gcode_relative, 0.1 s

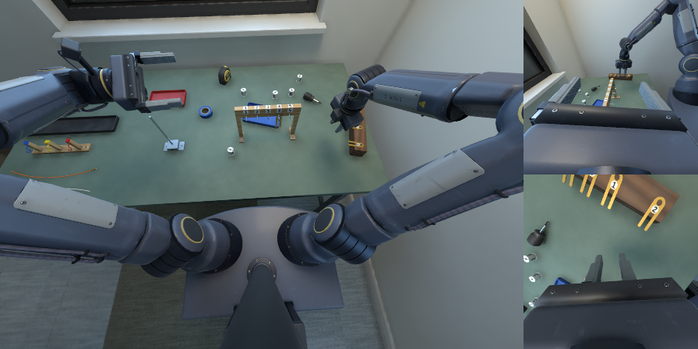R 450 -312 111, 21 -9 -97, -93 -32 -17, 30. L 421 185 347, 17 -98 -8, -96 -14 -26, 110. Camera 31 -4 638, 40 -3 -91, -6 -100 0

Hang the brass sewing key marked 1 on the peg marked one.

T1 G91 G1 X3.8 Y-10.9 Z-1.0 A2.7 B1.4 C-3.4 S32.8
